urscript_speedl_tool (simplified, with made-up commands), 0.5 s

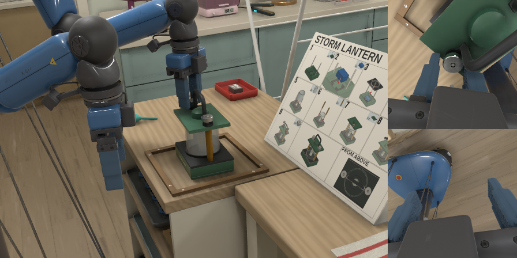R -165 379 720, 1 100 0, 10 0 -99, 94. L -40 395 1075, 0 100 0, -62 0 -78, 35. Base. Camera 539, -3 40 92, 100 8 0

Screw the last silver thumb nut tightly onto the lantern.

right: speedl(in_tool([0.000, 0.000, 0.000, 0.00, 0.00, 0.00]), a=5)
right: rq_move(0)
left: speedl(in_tool([0.000, -0.003, -0.001, 0.00, 0.00, 0.39]), a=5)
left: rq_move(215)
set_base([0.000, 0.000, 0.000])
